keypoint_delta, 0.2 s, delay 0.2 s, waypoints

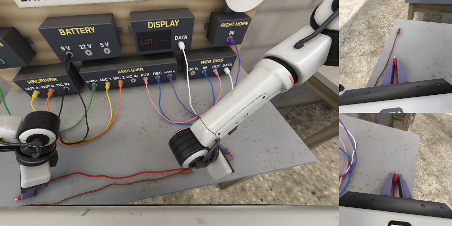R 192 461 166, 61 76 22, 34 0 -94, 20. L -414 461 58, -53 77 -36, -57 0 82, 12. Base. Head 0 54. Camera 478, 0 80 59, 100 0 0

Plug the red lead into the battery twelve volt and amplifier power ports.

R499500499500499503503499495 L499500500507501490494501510 B500500500
